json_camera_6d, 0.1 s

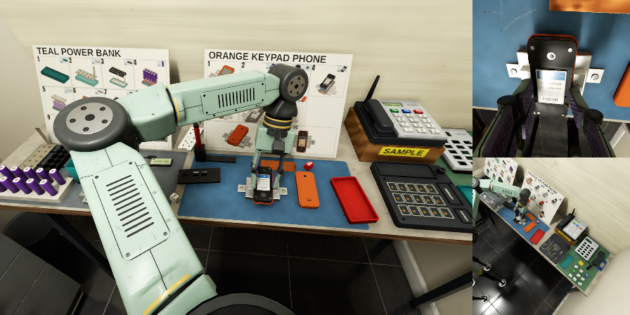R 74 58 600, -12 88 46, 99 13 2, 43. Base. Head 4 45. Camera 1320, 0 -70 -71
{"arm": {"position": [0.074, 0.058, 0.600], "rotation": [0.046, -0.460, 0.887, 0.991, 0.132, 0.017], "gripper": 0.043}, "base": [0.000, 0.000, 0.000], "head": [0.065, 0.789]}

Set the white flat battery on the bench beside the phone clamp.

{"arm": {"position": [0.074, 0.058, 0.600], "rotation": [0.046, -0.460, 0.887, 0.991, 0.132, 0.017], "gripper": 0.024}, "base": [0.000, 0.000, 0.000], "head": [0.062, 0.789]}
